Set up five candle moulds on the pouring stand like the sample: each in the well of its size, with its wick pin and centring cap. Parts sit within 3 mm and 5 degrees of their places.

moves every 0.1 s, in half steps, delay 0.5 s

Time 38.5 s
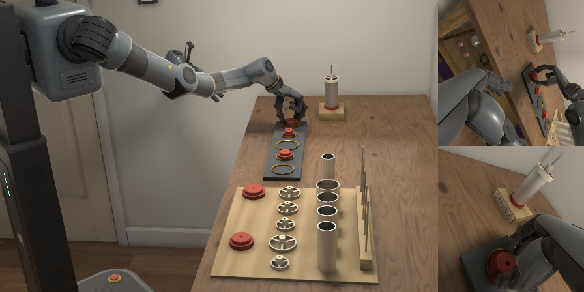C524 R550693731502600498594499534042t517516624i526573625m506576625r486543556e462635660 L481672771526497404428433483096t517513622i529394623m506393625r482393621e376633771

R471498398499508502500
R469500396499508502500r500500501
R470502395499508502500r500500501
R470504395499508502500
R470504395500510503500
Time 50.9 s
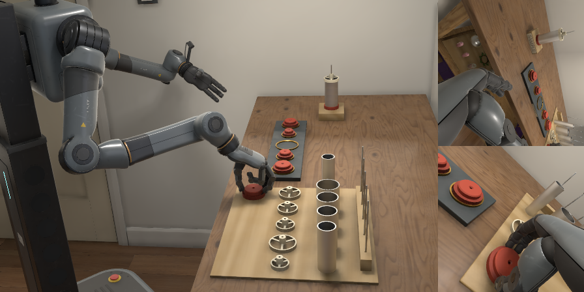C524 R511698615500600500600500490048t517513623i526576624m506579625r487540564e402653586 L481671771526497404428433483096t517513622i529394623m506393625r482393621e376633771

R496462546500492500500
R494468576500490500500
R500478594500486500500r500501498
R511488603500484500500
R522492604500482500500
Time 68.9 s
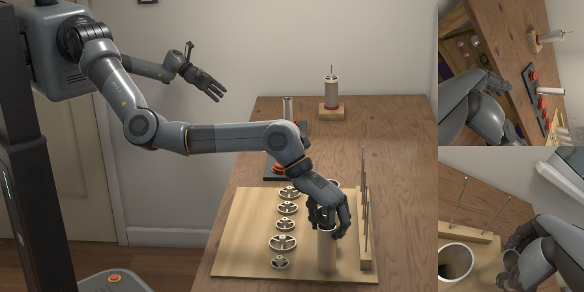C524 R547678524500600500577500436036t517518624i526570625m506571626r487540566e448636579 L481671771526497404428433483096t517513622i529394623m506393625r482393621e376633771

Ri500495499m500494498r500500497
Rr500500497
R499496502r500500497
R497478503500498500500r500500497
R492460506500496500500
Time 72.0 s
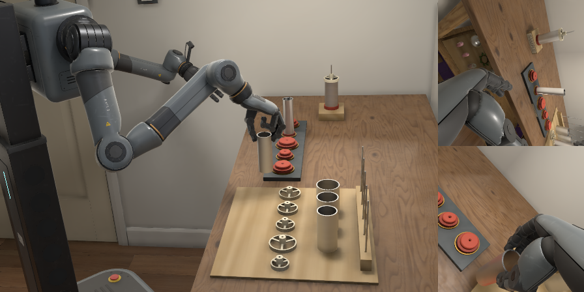C524 R521666633500600500599500511033t517519624i525568625m506569625r486543556e426656594 L481671771526497404428433483096t517513622i529394623m506393625r482393621e376633771

R551500555501498498500
R542506543
R531510528
R519514518
R511508509
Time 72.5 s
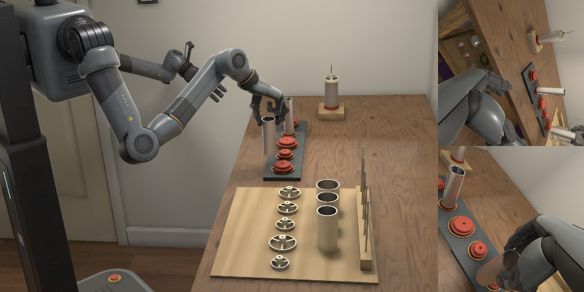C524 R529666659499600499598501522033t517519624i525568625m506569625r486543556e442656607 L481671771526497404428433483096t517513622i529394623m506393625r482393621e376633771

hold
R498500499
R498500499
hold
R500506500
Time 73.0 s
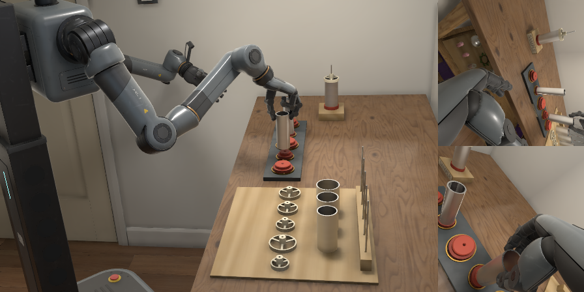C524 R538668668500600500597500523033t517519624i525568625m506569625r486543556e448654613 L481671771526497404428433483096t517513622i529394623m506393625r482393621e376633771

R500516497
R500520497
R500520500
R500516500
R500512500
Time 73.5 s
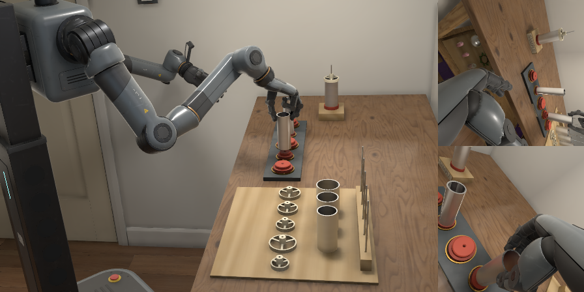C524 R538668668500600500597500523033t517519624i525568625m506569625r486543556e448654613 L481671771526497404428433483096t517513622i529394623m506393625r482393621e376633771

R499508502
R499504502
hold
hold
Rt501507499i500497499m500496499
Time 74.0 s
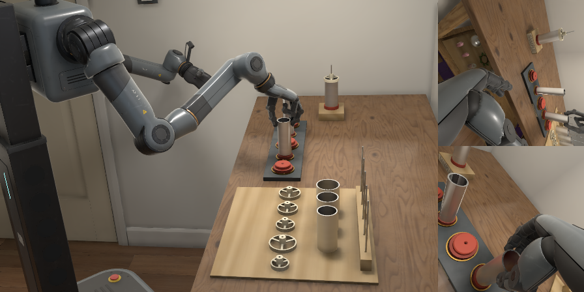C524 R538673668500600500597500523033t517519624i525568625m506569625r486543556e446655612 L481671771526497404428433483096t517513622i529394623m506393625r482393621e376633771

Rt500499500i500499500m500499500
R498500499i500501500m500501500
R498496499t500499500i500502500m500502500
R500478497499502502500t500499500i500503500m500503500
R502458491500506500500t500498500i500503500m500503500e517490498
R504444467500510500500t500493500i501510500m500509500r500499504
R507444438500514500500t500488500i501515500m500514500r500499505
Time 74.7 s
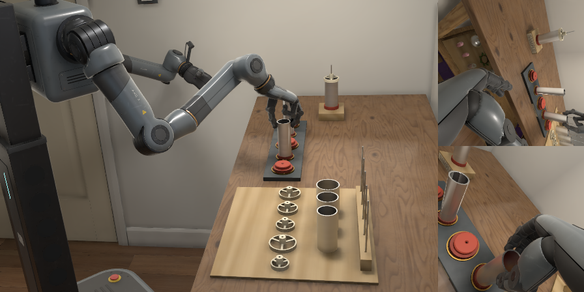C524 R538674668500600500597500523036t517517624i526569625m506570625r486543556e446655612 L481671771526497404428433483096t517513622i529394623m506393625r482393621e376633771

R509460414500518500500t500491500r500499505
R509478398500522500500t500497500r500499505
R510492394500524500500r500499505
R511500392500526500500r500499504
R511506392499528502500
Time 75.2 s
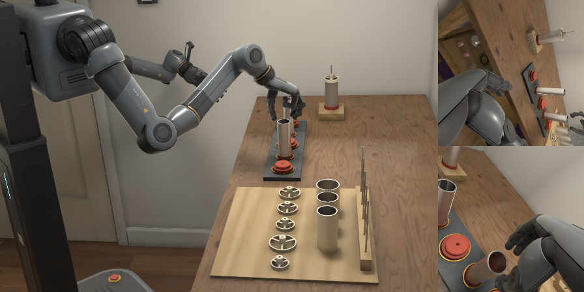C524 R539663661500600500599500516053t517510624i527580625m506580625r487542559e448653610 L481671771526497404428433483096t517513622i529394623m506393625r482393621e376633771

R511510392499530502500r500500501
R510512394498530499500r500500501
R509512393498530499500
R509512393500530500500
R510512394500530500500e494492476
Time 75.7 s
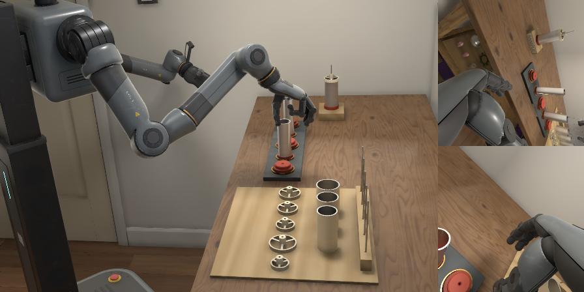C524 R542661632499600501600501492063t517507624i527586625m506587625r487540566e444653602 L481671771526497404428433483096t517513622i529394623m506393625r482393621e376633771

R510514394497528500500
R511514392497528500500
R510512394498526499500
R510512394498524499500
R510512394500522500500
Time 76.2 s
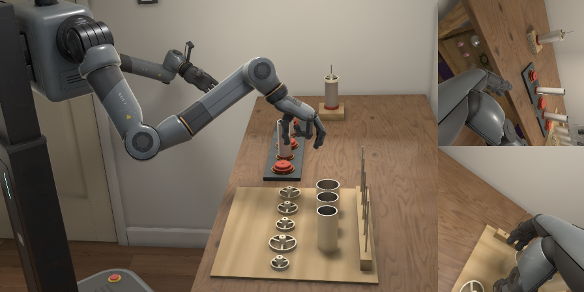C524 R545664603500600501594501465063t517507624i527586625m506587625r487540567e441652596 L481671771526497404428433483096t517513622i529394623m506393625r482393621e376633771

R509514396500520500500
R511512400498516499500
R509510408498512499500
R508508421
R505508434
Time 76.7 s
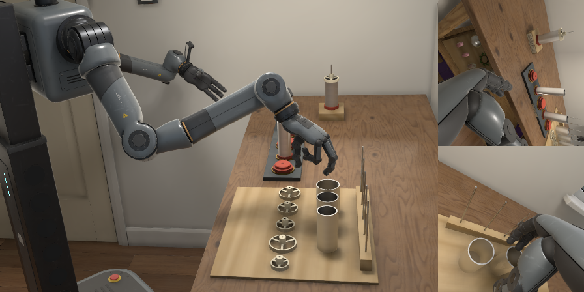C524 R548668574499600501583501444063t517507624i527586625m506587625r487540567e442648591 L481671771526497404428433483096t517513622i529394623m506393625r482393621e376633771

R504506449
R504504461
R503502481
R499500494
hold
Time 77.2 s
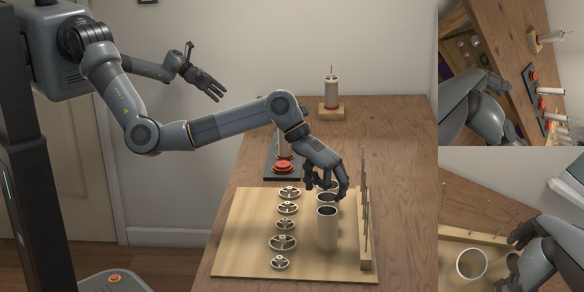C524 R550671550500600501577501436063t517507624i527586625m506587625r487540567e446643586 L481671771526497404428433483096t517513622i529394623m506393625r482393621e376633771

hold
R500516500t500502500i500498500m500497500
R501530498t500504500i500496500m500495500
R501536498t500504500m500495500
R500532500t500504500i500496500m500495500
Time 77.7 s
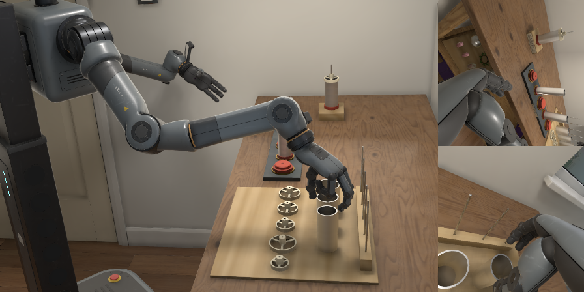C524 R551672545500600500577500436063t517507624i527586625m506587625r487540567e447641585 L481671771526497404428433483096t517513622i529394623m506393625r482393621e376633771

R499524502t500504500i500495500m500495500
R500514500t500504500i500495500m500494500
R500506500t500504500i500495500m500494500
R500502500t500504500i499495500m500494500
Rt500504500i499495500m500494500
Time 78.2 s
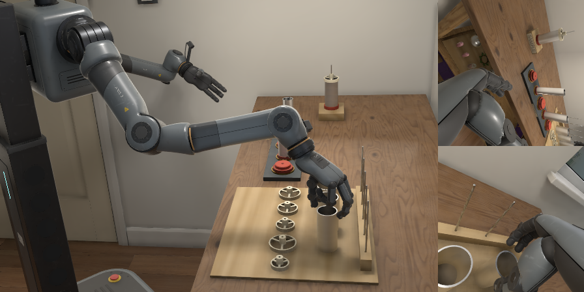C524 R551679545500600500577500436054t517511624i527582625m506581625r487540567e446642586 L481671771526497404428433483096t517513622i529394623m506393625r482393621e376633771

Rt500499500i499494500m500500499
Ri499494500m500500499
Ri499494500
Rt500507499i500498499m500496499r500500499
Rt501513499i500497499m500494499r500500497
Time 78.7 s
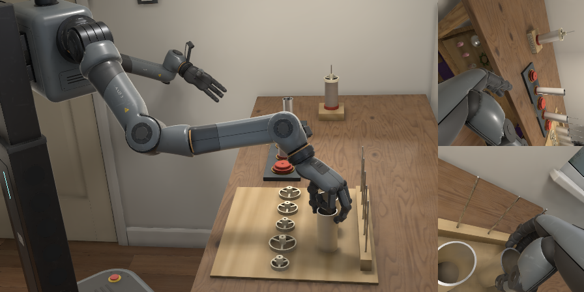C524 R551680545500600500577500436043t517515624i526574625m506574625r487540567e446643586 L481671771526497404428433483096t517513622i529394623m506393625r482393621e376633771

Rt501515498m500494499
Rt501511499m500495499r500500497
R499496502t501509499r500500497
R495478503500498500500i500495499r500500497e493496489
R488458505r500500497
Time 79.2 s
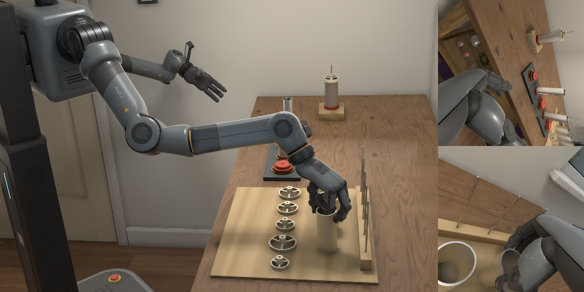C524 R551681545500600500577500436041t517515624i526571625m506573624r487540566e446643586 L481671771526497404428433483096t517513622i529394623m506393625r482393621e376633771

R463450519500494500500
R435454537500492500500t500511499m500494499r500501497
R417468550500490500500t500512498i500494498m500493498
R412484559500488500500t501514498r500501498
R420496571502486501500r500501498
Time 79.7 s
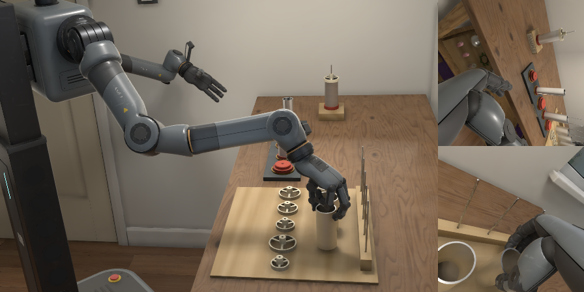C524 R550676545500600500578500437040t517516624i526571625m506573625r487540561e445643584 L481671771526497404428433483096t517513622i529394623m506393625r482393621e376633771

R431500586500486503500i500494499m500493498e430524515
R449500598500486503500r500501499e448520516
R466498607502484501500e466518522
R480498611502484501500e482514524
R492500613502484501500
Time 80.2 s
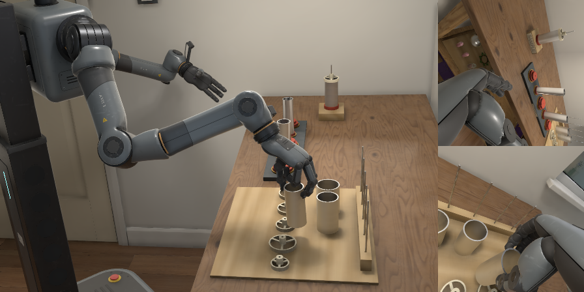C524 R529669560501600500584499445040t517516624i526571624m506573625r487542557e424651585 L481671771526497404428433483096t517513622i529394623m506393625r482393621e376633771

R496500614502482501500
R499498614502482501500
R500498612502482501500
R500498612502480501500
R500498612500480500500
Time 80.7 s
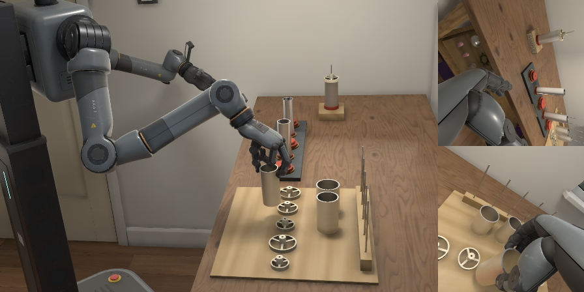C524 R521669588501600499591499458040t517516624i526571624m506573625r486543556e415656591 L481671771526497404428433483096t517513622i529394623m506393625r482393621e376633771

R500498612500482500500e526506522
R500498612502482501500
R499498611502480501500
R500498612500480500500
R499498614500482500500
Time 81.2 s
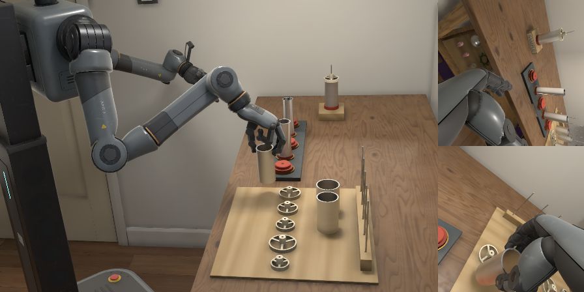C524 R520669619500600500597500474040t517516624i526571624m506573625r486543556e420659598 L481671771526497404428433483096t517513622i529394623m506393625r482393621e376633771

R499498611503482500500
R499498611503482500500
R499498611500484500500
R499498611500484500500
R500498612501484498500
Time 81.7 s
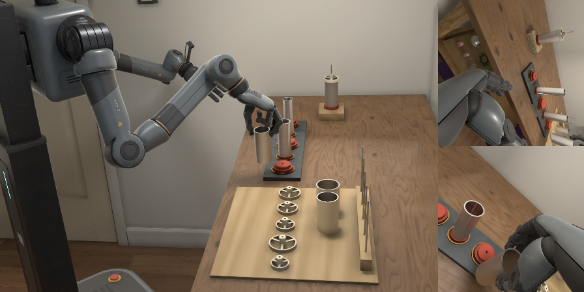C524 R520669650500600499600500491040t517516624i526571624m506573625r486543556e429660607 L481671771526497404428433483096t517513622i529394623m506393625r482393621e376633771

R500496612501484498500e537490552
R502496611502486501500e539486556
R509498609502486501500
R520498608501488498500
R532498605501488498500
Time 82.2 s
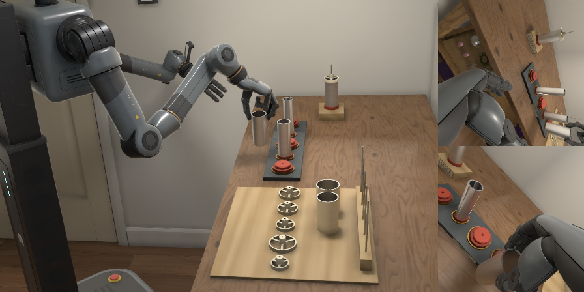C524 R520668680500600499600500507040t517516624i526571624m506573625r486543556e438659621 L481671771526497404428433483096t517513622i529394623m506393625r482393621e376633771

R550498596501490498500
R565498585503492500500e558446556
R574498567e558440549
R578498550e550440547
R569502539501500498500e542444540
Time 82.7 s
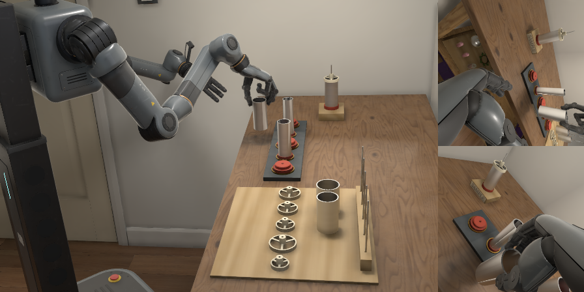C524 R524668710500600499598500519040t517516624i526571624m506573625r486543556e450653639 L481671771526497404428433483096t517513622i529394623m506393625r482393621e376633771

R558504530
R543510520
R528514513
R513510506
hold
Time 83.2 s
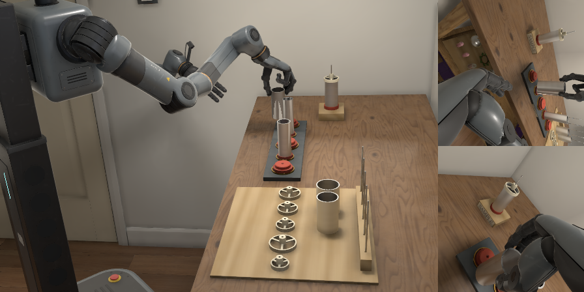C524 R543668728499600499597501523040t517516624i526571624m506573625r486543556e464637653 L481672771526497404428433483096t517513622i529394623m506393625r482393621e376633771

hold
hold
R502508501496500502500
R503516503490500502500
R500518503
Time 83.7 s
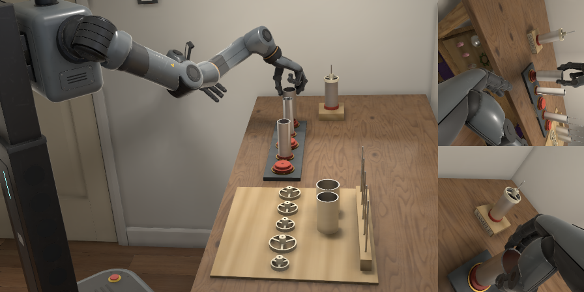C524 R550671732500600500597500523040t517516624i526571624m506573625r486543556e466631659 L481672771526497404428433483096t517513622i529394623m506393625r482393621e376633771

R499516502
R500514497
R500512497
R500508500t500514498i500495499m500492497
R500504500
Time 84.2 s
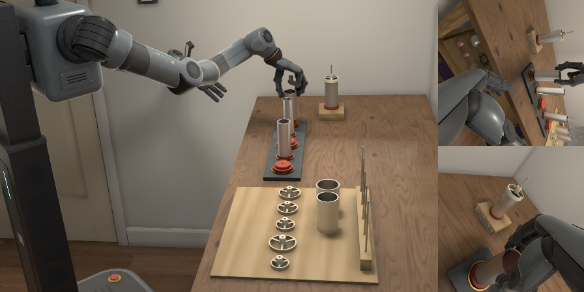C524 R550674732499600496597502523040t517516624i526571624m506573625r486543556e466629661 L481672771526497404428433483096t517513622i529394623m506393625r482393621e376633771

hold
hold
hold
hold
R500500500t501507499i500497500m500496499
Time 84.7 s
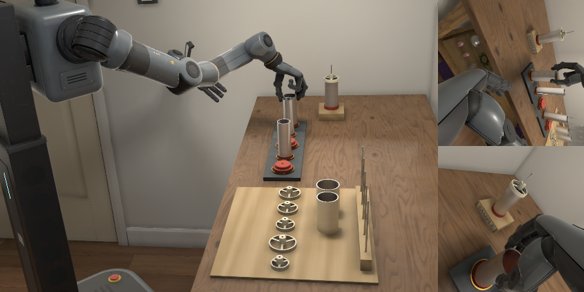C524 R550676732499600496597502523040t516516624i526571624m506573624r486543556e466630661 L481671771526497404428433483096t517513622i529394623m506393625r482393621e376633771

Rt500501500i500500501m500499500
R500498500t500499500i500501500m500501500
R498494499t500499500i500502500m500502500
R500478497500502500500t500498500i500502499m500502500
R499458492500504500500t500497500i500503500m500503500
R501444470500508500500t500493500i501510500m500508500r500499504
R502444442500510500500t500490500i501514500m500512500r500499505
R502456419500512500500t500493500m500510500r500499505
